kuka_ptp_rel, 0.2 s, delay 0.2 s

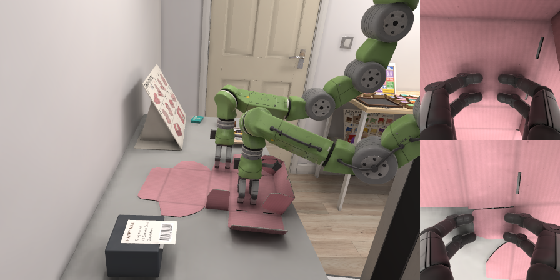R joints -2 8 31 57 146 118 54, 545 -157 2, 0 9 -100, 3 100 9, 47, tips 18 -33 131, 18 30 130, -18 30 130, -18 -32 131. L joints -22 4 20 79 135 128 65, 468 39 0, 1 0 -100, 3 100 0, 23, tips 18 20 130, 18 -19 130, -18 -20 130, -18 20 130. Torso joints 740. Base. Camera 563 852 543, 3 -92 -40, -100 -6 6

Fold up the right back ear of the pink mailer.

R: PTP_REL {A1 2.96, A2 -0.11, A3 0.42, A4 0.46, A5 4.99, A6 1.98, A7 -3.01}
R: GRIP(35.4)
R: SET_thumb({thumb_x 0.0, thumb_y 1.7, thumb_z -0.2})
R: SET_index({index_x 0.0, index_y -1.5, index_z 0.0})
R: SET_middle({middle_x 0.0, middle_y -1.5, middle_z 0.0})
R: SET_ring({ring_x 0.0, ring_y 2.6, ring_z -0.5})
L: GRIP(38.5)
